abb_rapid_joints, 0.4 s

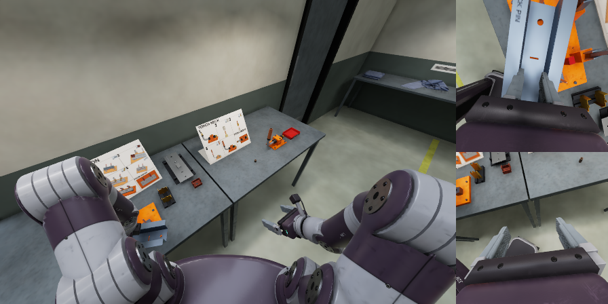R joints 35 -15 40 146 98 41 14, 294 -175 1111, 55 41 -73, 59 -81 -1, 94. L joints 41 -4 53 117 98 -19 139, 216 421 1026, -7 35 -93, 98 20 0, 33. Torso joints 830. Base. Camera 24 4 1711, 73 2 -69, 3 -100 0
T_ROB_R: MoveAbsJ [34.9,-15.1,40.1,145.6,98.2,40.8,14.3], vmax, fine, tool0;
T_ROB_R: g_MoveTo 94.0;
T_ROB_L: MoveAbsJ [41.4,-4.1,53.1,117.3,98.4,-18.6,139.5], vmax, fine, tool0;
T_ROB_L: g_MoveTo 33.5;
Set_torso [829.9];
Set_base [0.0,0.0,0.0];

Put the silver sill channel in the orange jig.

T_ROB_R: MoveAbsJ [35.0,-15.1,40.2,145.5,98.2,40.8,14.2], vmax, fine, tool0;
T_ROB_L: MoveAbsJ [48.4,7.5,44.1,112.9,110.5,-21.8,137.4], vmax, fine, tool0;
T_ROB_L: g_MoveTo 45.7;
